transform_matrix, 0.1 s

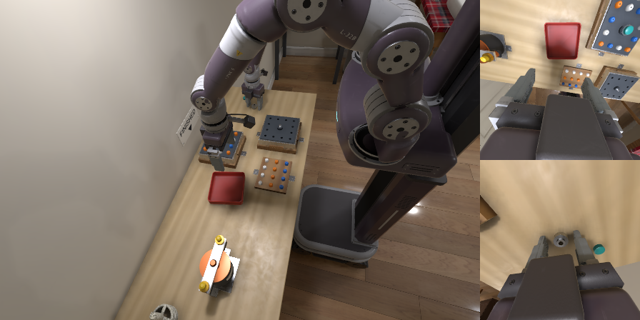R 499 -234 14, 0 0 -100, 97 -24 0, 52. L 457 237 244, 0 0 -100, 0 -100 0, 94. Base. Camera 226 624 800, 26 -54 -80, -95 -27 -12
right matrix: 0.243 0.970 0.002 0.499 0.970 -0.243 0.002 -0.234 0.003 0.002 -1.000 0.014; gripper: 0.052
left matrix: 1.000 0.000 -0.002 0.457 0.000 -1.000 0.000 0.237 -0.002 0.000 -1.000 0.244; gripper: 0.094
base: 0.000 0.000 0.000

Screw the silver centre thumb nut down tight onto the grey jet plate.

right matrix: 0.242 0.970 0.003 0.500 0.970 -0.243 0.002 -0.234 0.003 0.002 -1.000 0.014; gripper: 0.012
left matrix: 1.000 0.000 -0.003 0.457 0.000 -1.000 -0.001 0.237 -0.003 0.001 -1.000 0.244
